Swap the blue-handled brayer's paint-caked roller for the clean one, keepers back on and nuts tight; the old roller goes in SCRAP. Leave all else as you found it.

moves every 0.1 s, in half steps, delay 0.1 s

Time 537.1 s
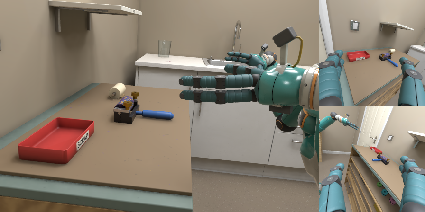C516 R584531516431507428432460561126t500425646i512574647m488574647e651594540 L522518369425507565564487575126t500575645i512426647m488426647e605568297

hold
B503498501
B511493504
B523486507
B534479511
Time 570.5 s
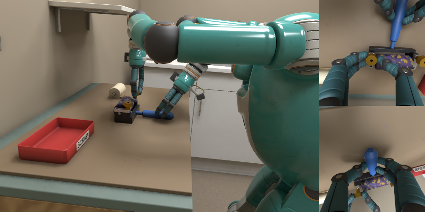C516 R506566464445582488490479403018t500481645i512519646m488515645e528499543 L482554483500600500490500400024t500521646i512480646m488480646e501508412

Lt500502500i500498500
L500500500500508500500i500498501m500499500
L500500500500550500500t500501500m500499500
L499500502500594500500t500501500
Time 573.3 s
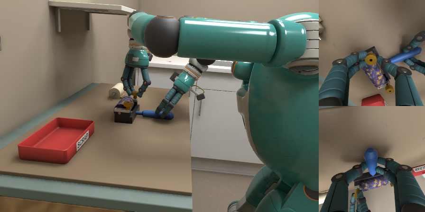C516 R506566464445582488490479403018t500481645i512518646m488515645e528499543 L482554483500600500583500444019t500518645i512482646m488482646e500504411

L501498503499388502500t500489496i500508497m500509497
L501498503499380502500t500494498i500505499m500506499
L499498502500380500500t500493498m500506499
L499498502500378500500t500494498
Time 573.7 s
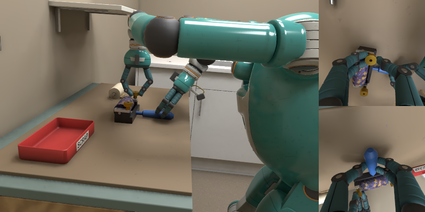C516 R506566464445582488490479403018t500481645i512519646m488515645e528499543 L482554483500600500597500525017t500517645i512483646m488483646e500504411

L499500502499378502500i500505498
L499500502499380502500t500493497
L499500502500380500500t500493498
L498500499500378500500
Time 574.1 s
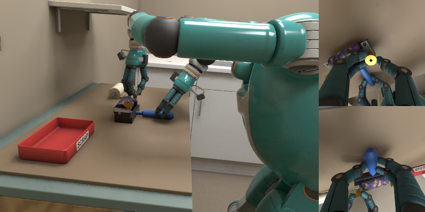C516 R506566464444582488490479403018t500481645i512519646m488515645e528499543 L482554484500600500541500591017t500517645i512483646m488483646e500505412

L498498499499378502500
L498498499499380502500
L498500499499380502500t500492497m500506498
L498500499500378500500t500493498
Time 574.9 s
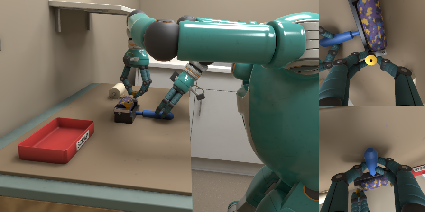C516 R506566464445582488490479403018t500481645i512519646m488515645e528499543 L481554483500600500402500519017t500517645i512483646m488484646e501506412

L501500498500380500500t500490496i500506498m500508497
L501498498500380500500t500492497i500505499m500506498
L501498498500378500500
L503500499500378500500t500491496i500506498m500507497
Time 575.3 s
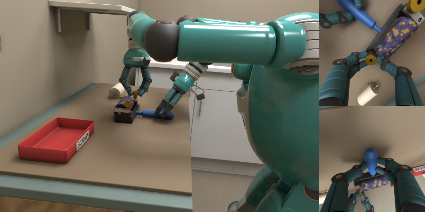C516 R506566464445582488490479403018t500481645i512519646m488515645e528499543 L481554483500600500424500435017t500517645i512483646m488484646e501507412

L503500499500380500500t500490496i500507497m500508497
L503500499500388500500t500489496
L500500500500428500500
L500500500
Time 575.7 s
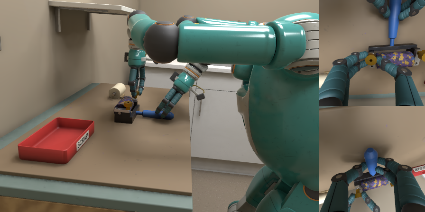C516 R506566464445582488490479403018t500481645i512518646m488515645e528499543 L481554483500600500488500401016t500517645i512483646m488484646e501508411

L500500500500496500500t500492497i500505498m500507497
Lt500494498i500504499m500506498
L500498500
L500494500
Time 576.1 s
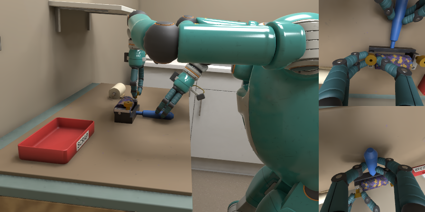C516 R506566464445582488490479403018t500481645i512519646m488515645e528499543 L481554483500600500490500400017t500517645i512483646m488484646e501508411

L500490500
L500488500
L500488500
L500488500
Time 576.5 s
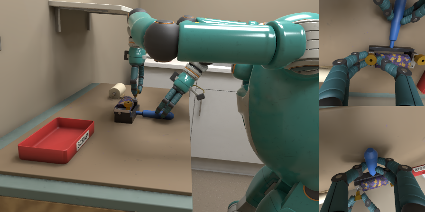C516 R506566464444582488490479403018t500481645i512519646m488515645e528499543 L481552483500600500490500400017t500517645i512483646m488484646e501507412

L500490500
L500494500
hold
hold
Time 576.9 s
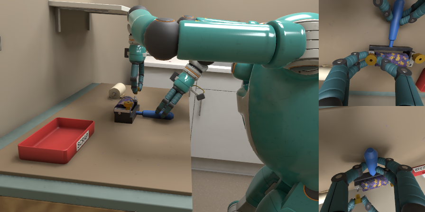C516 R506566464445582488490479403018t500481645i512519646m488515645e528499543 L481551483500600500490500400017t500517645i512483646m488484646e501506412

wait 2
L499500513500510500500
Rt500510497m500495498 L498500529500524500500
L499500544500536500500
L498500553500542500500
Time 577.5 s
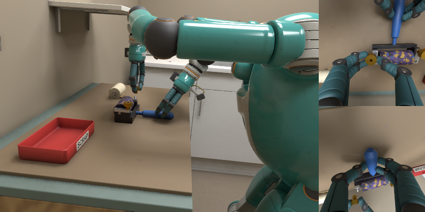C516 R506566464445582488490479403018t500481645i512518646m488515645e528499543 L481551488500600500475500403017t500517645i512483646m488484646e501505417

L497504554500546500500
L498512548500546500500
L499526532500542500500
L499542516502540501500
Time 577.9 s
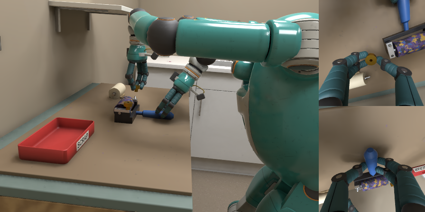C516 R506566464444582488490479403018t500481645i512518646m488515645e528499543 L481553498500600500444500417017t500517645i512483646m488484646e502505428

L500550504502538501500
L500548500500534500500
L500538500500522500500
L500526500500512500500
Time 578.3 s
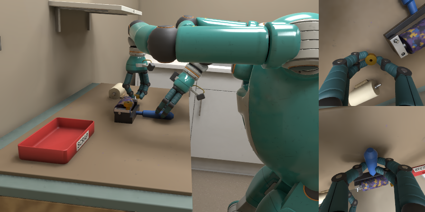C516 R506566464445582488490479403018t500481645i512518646m488515645e528499543 L481563499500600500426500432017t500517645i512483646m488484646e502510428

L502516501500506500500
L500512500t500495498i500503499m500504498
L500506500t500498500i500501500m500502500
Lt500501500i500499500m500499500
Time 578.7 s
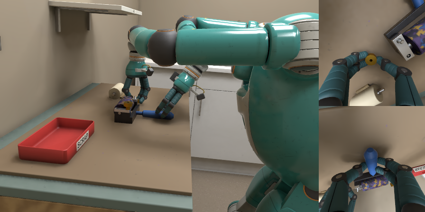C516 R506566464444582488490479403018t500481645i512518646m488515645e528499543 L481566499500600500425500434018t500518645i512483646m488483646e503512428

Lt500502500i500498500m500498500
Lt500503500i500496500m500497500
Lt500504500i500495500m500496500
Lt500506500i500494500m500494500
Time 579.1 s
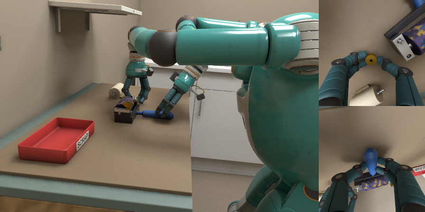C516 R506566464445582488490479403018t500481645i512518646m488515645e528499543 L481566499500600500425500434024t500521645i512479646m488480646e503512428

Li500496500
Lm500497501
Lm500498501
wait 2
L500482500
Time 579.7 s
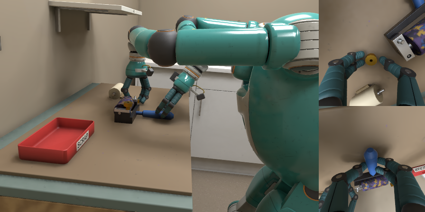C516 R506566464445582488490479403018t500481645i512518646m488515645e528499543 L481566499500600500425500434034t500526645i512475646m488475647e503512428

L500464500
L500450500
L498448499500502500500t500505500i500495500m500496500
L498454499500510500500t500512500i500488500m500488500
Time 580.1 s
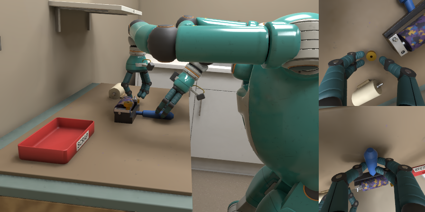C516 R506566464444582488490479403018t500481645i512518646m488515645e528499543 L481558499500600500424500435034t500526645i512475646m488475647e502507428

L499468497500518500500
L499484497500530500500
L499494494500542500500
L499500494500554500500
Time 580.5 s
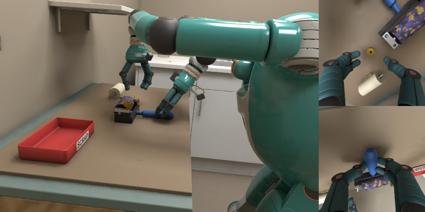C516 R506566464444582488490479403018t500481645i512518646m488515645e528499543 L481552499500600500414500449056t500537645i512464646m488464647e502504427

L498500492500566500500
L498500492501576498500
L497502489499582497500
L497502489500584500500
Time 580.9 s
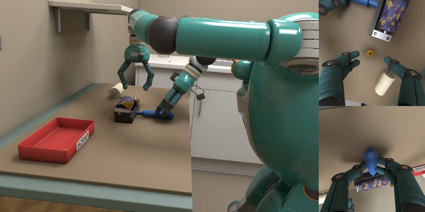C516 R506566464444582488490479403018t500481645i512518646m488515645e528499543 L481552497500600500400500498057t500537645i512464646m488464647e502504425

L499500490500586500500
L499500490500586500500
L497500489500586500500
L497500489500586500500
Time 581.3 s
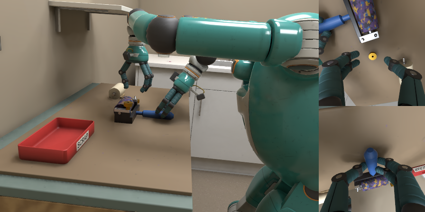C516 R506566464444582488490479403018t500481645i512518646m488515645e528499543 L480552495500600500418500558057t500537645i512464646m488464647e501503423

L499500490500586500500
L499502490500586500500
L497502489501586498500
L497500489501586498500
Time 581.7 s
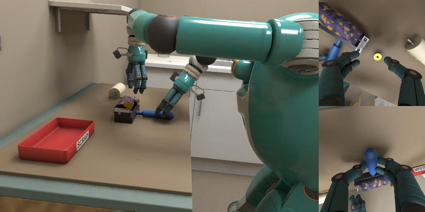C516 R506566464444582488490479403018t500481645i512518646m488515645e528499543 L480552492500600500469500595057t500537645i512464646m488464647e501503421

L499500490500586500500
L498500492500586500500
L498502492500586500500
L497500489500586500500
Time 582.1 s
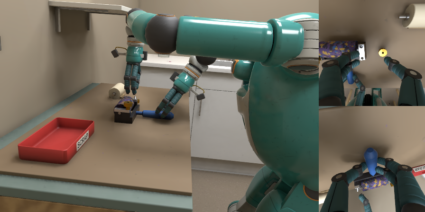C516 R506566464444582488490479403018t500481645i512518646m488515645e528499543 L479552490500600500532500595057t500537645i512464646m488464647e501503419

L497500489500586500500
L497500489500586500500
L499502490498586499500
L499500490498584499500
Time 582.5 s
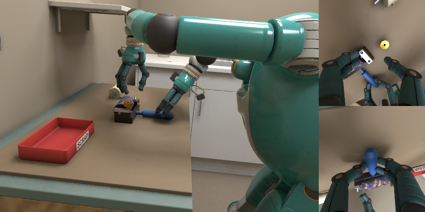C516 R506566464444582488490479403018t500481645i512518646m488515645e528499543 L479553488500600500583500556057t500537645i512464646m488464647e501503417

L496500491501582498500
L498500492501576498500
L498500492500568500500
L500500493500556500500
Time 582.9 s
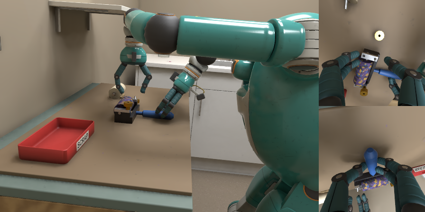C516 R506566464444582488490479403018t500481645i512518646m488515645e528499543 L479553486500600500600500501057t500537645i512464646m488464647e501503415

L499500494500544500500
L499500497500530500500
L499500497500518500500
hold
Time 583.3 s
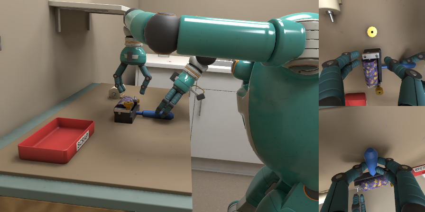C516 R506566464444582488490479403018t500481645i512518646m488515645e528499543 L478553485500600500596500472057t500537645i512464646m488464647e501503414

hold
L500500500500500500500
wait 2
L500512500
L499524502
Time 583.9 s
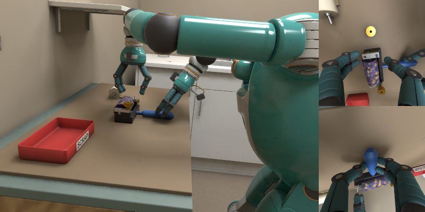C516 R506566464444582488490479403018t500481645i512518646m488515645e528499543 L478553485500600500596500470057t500537645i512464646m488464647e501503414

L502530501
L502526501
L500522500
L500518500
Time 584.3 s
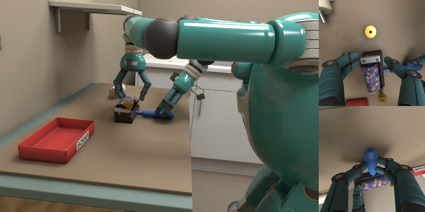C516 R506566464444582488490479403018t500481645i512518646m488515645e528499543 L478559485500600500596500470057t500537645i512464646m488464647e501506414

hold
L500504500
hold
Lt500492500i500508500m500508500
Lt500488500i500512500m500512500
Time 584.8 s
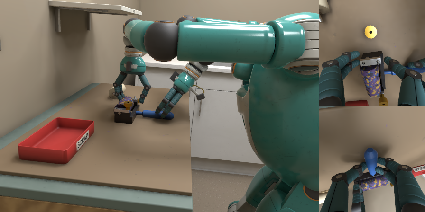C516 R506566464444582488490479403018t500481645i512518646m488515645e528499543 L478561485500600500596500470054t500536645i512465646m488465647e501507414

Lt500488500i500512500m500512500
Lt500500499i500499500m500501500
Lt500497498i500499499m500504498
Lt500493497i500502498m500508497
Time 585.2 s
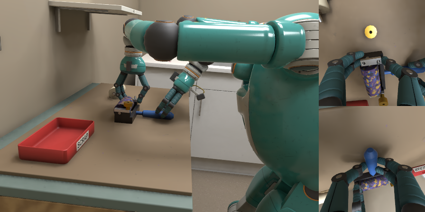C516 R506566464444582488490479403018t500481645i512518646m488515645e528499543 L478560485500600500596500470043t500530645i512472646m488468647e501507414

Lt500491498i500505499m500509498
Lt500490498i500507499m500512498
hold
Lt500490498m500513497
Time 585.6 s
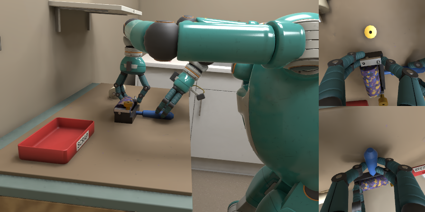C516 R506566464444582488490479403018t500481645i512518646m488515645e528499543 L478561485500600500596500470037t500528644i512478645m488469647e501507414

Li500503499m500514497
L500496500t500490498i500502500
L500488500
L500482500t500492499i500499501m500513498
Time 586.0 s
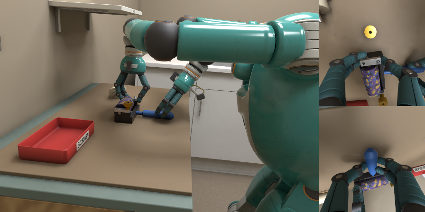C516 R506566464445582488490479403018t500481645i512518646m488515645e528499543 L478559485500600500596500470036t500527645i512481645m488468647e501506414

L500480500t500496499i500496501m500510498
L499480502t500497500m500509499
L499480502
L500486500t500496499i500498500
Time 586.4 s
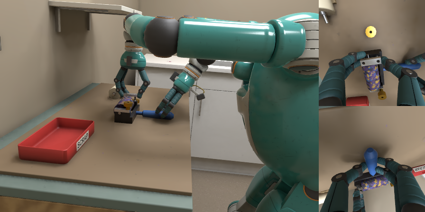C516 R506566464444582488490479403018t500481645i512518646m488515645e528499543 L478555485500600500596500470039t500529646i512477645m488469647e501504414

Lt500495499
hold
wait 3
Rt500511496m500496499 L503500514
L507500530
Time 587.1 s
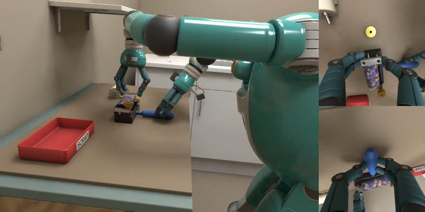C516 R506566464444582488490479403018t500481645i512518646m488515645e528499543 L478554485500600500596500470039t500529646i512476645m488469647e501504415

L511500547
L511500554
L512506552
L510516541
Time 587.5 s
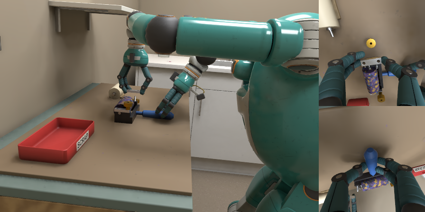C516 R506566464444582488490479403018t500481645i512519646m488515645e528499543 L481555495500600500596500470039t500529646i512476645m488469647e502504425

L506528528
L503534514
L501530506
L500520500
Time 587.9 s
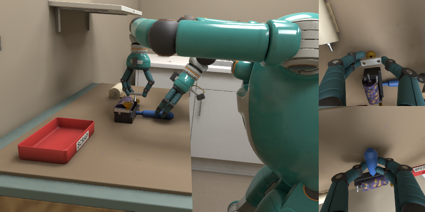C516 R506566464444582488490479403018t500481645i512518646m488515645e528499543 L482561500500600500596500470039t500529646i512476645m488469647e502507429

L500514500
L500512500t500496499m500506499
Lt500499500m500502500
Lt500501500i500499500m500499500
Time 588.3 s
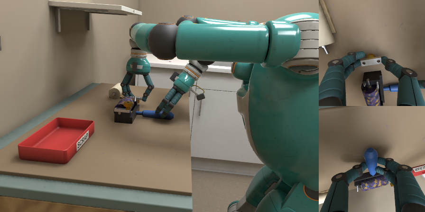C516 R506566464444582488490479403018t500481645i512518646m488515645e528499543 L482564500500600500596500471040t500529646i512476645m488469647e502508429

Lt500502500i500498500m500498500
Lt500503500i500496500m500497500
Lt500504500i500495500m500496500
Lt500506500i500491501m500496500
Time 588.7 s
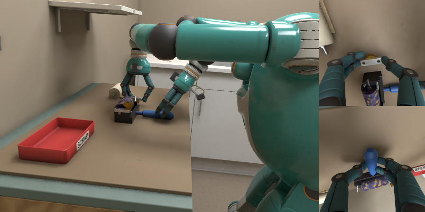C516 R506566464444582488490479403018t500481645i512518646m488515645e528499543 L482564500500600500596500470045t500532646i512474646m488466647e502508429

Lt500504500m500498500
hold
Li500497500m500501499
hold
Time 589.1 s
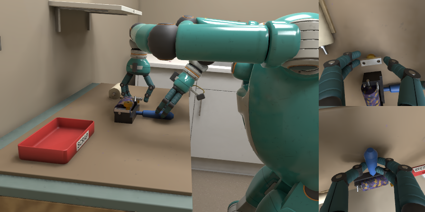C516 R506566464444582488490479403018t500481645i512518646m488515645e528499543 L482564500500600500596500470054t500536646i512465646m488465647e502508428

hold
L500484500
L500464500
L498446499
L499442494500502500500t500496500i500504500m500504500
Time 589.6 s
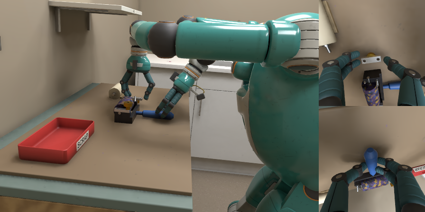C516 R506566464444582488490479403018t500481645i512518646m488515645e528499543 L482559500500600500596500470054t500536646i512465646m488465646e502504428

L499452483500506500500t500495500i500505500m500505500
L499470467500512500500t500495500
L496486450500520500500t500495500i500505500m500505500
L495494436500526500500t500496500i500505500m500505500
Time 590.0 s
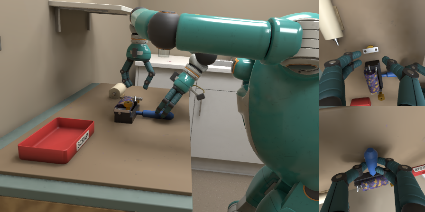C516 R506566464444582488490479403018t500481645i512519646m488515645e528499543 L482550495500600500593501464045t500531646i512469646m488469646e501501422

L496498420499532497500t500497499i500501500m500501500
L496498408499536497500t500493498i500504499m500504499
L493498404500536500500t500498500i500501500m500501500
L493498404500536500500t500495499i500504499m500504499
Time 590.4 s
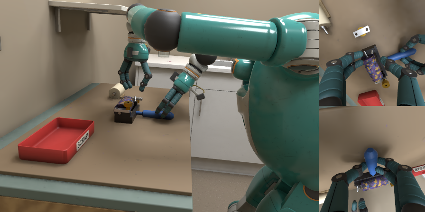C516 R506566464444582488490479403018t500481645i512518646m488515645e528499543 L481549477500600500582500442036t500526645i512473646m488473646e501501403

L495498410498536499500t500503501i500500501m500500501
L495496417498534499500
L497496430499528497500t500503501
L497498444501522498500
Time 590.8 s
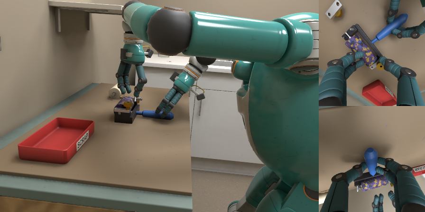C516 R506566464444582488490479403018t500481645i512518646m488515645e528499543 L479548459500600500564500423037t500527645i512473647m488474647e504501387

L497500463500514500500
L498500477500508500500
L499500490498504499500
hold
